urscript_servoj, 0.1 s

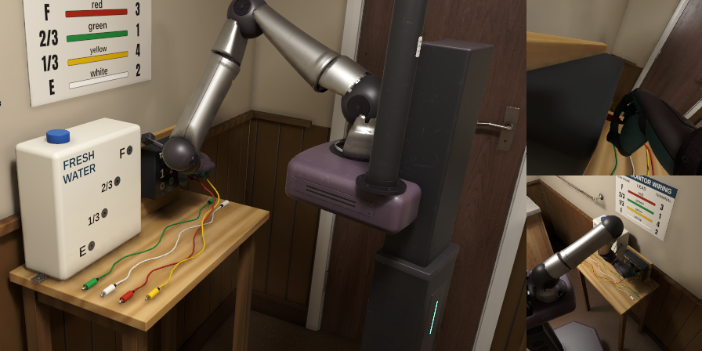R joints -4 66 31 104 79 -85 2, 528 52 890, 40 -24 -89, 21 -92 34, 0, tips 17 37 105, 18 58 107, 7 45 63, -10 43 56, -22 42 50. Torso joints 775. Base. Camera -422 996 1420, 56 -75 -35, -78 -62 8
servoj([-0.0622, 1.1585, 0.5477, 1.8150, 1.3805, -1.4822, 0.0361])
rq_move(255)
set_thumb([0.017, 0.037, 0.105])
set_index([0.018, 0.058, 0.107])
set_middle([0.007, 0.045, 0.063])
set_ring([-0.010, 0.043, 0.056])
set_little([-0.022, 0.042, 0.050])
set_torso([0.775])
set_base([0.000, 0.000, 0.0000])

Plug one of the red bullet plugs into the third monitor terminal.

servoj([-0.0645, 1.1627, 0.5481, 1.7910, 1.3813, -1.4793, 0.0185])
rq_move(254)
set_thumb([0.022, 0.063, 0.087])
set_index([0.025, 0.033, 0.088])
set_base([0.000, 0.000, 0.0001])
